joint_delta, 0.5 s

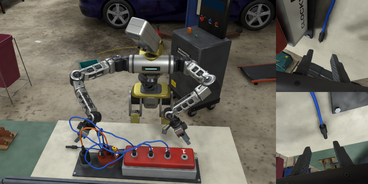R joints 92 54 -114 91 63 -92 -46, 460 -433 93, -2 -60 -80, 100 -3 0, 50. L joints 99 26 -127 104 69 -89 -4, 450 230 85, 24 58 -78, -96 2 -27, 40. Torso joints 402. Base. Camera 1490 17 1185, -81 -6 -58, -6 100 -2

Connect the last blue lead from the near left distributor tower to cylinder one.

R455496496453477560485489 L398506500385421558453483 T501 B500500500
